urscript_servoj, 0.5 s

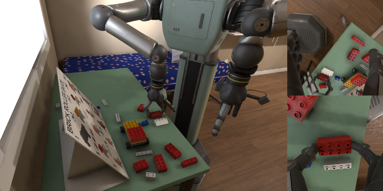R joints 87 9 -116 117 -66 -13 45, 324 -8 23, -3 1 -100, -87 49 4, 56, tips 0 -39 144, 23 96 135, 0 35 146, -23 96 135. L joints 118 64 -123 134 -76 4 -23, 378 298 172, -1 0 -100, 100 -1 -1, 126, tips 0 76 145, 23 -74 147, 0 -74 147, -23 -74 147. Torso joints 683. Base. Camera 927 355 530, -70 -51 -50, -62 79 5
servoj([1.5100, 0.1511, -2.0186, 2.0374, -1.1583, -0.2296, 0.7885]) # right
rq_move(141) # right
set_thumb([0.000, -0.039, 0.144]) # right
set_index([0.023, 0.096, 0.135]) # right
set_middle([0.000, 0.035, 0.146]) # right
set_ring([-0.023, 0.096, 0.135]) # right
servoj([2.0681, 1.1084, -2.1472, 2.3460, -1.3303, 0.0706, -0.3938]) # left
rq_move(0) # left
set_thumb([0.000, 0.076, 0.145]) # left
set_index([0.023, -0.074, 0.147]) # left
set_middle([0.000, -0.074, 0.147]) # left
set_ring([-0.023, -0.074, 0.147]) # left
set_torso([0.683])
set_base([0.000, 0.000, 0.0000])

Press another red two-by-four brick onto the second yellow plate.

servoj([1.6372, 0.1999, -1.9345, 2.0174, -1.2032, -0.0640, 0.7451]) # right
rq_move(171) # right
set_thumb([0.000, -0.011, 0.137]) # right
set_index([0.023, 0.090, 0.140]) # right
set_middle([0.000, -0.004, 0.132]) # right
set_ring([-0.023, 0.086, 0.142]) # right
servoj([2.0712, 1.1082, -2.1455, 2.3458, -1.3327, 0.0749, -0.3936]) # left
set_torso([0.681])
set_base([0.000, 0.000, 0.0001])
